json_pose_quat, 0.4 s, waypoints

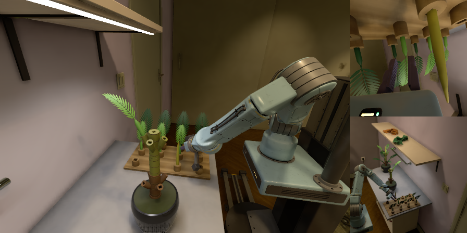R 515 109 884, 52 -59 -61, 77 64 3, 23. Base. Camera 470 763 1313, 13 -91 -38, -99 -15 3
{"arm": {"position": [0.515, 0.109, 0.884], "rotation": [0.403, 0.386, 0.811, -0.175], "gripper": 0.023}, "base": [0.000, 0.000, 0.000]}

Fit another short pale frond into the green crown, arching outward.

{"arm": {"position": [0.540, 0.075, 0.852], "rotation": [0.402, 0.389, 0.810, -0.177]}}
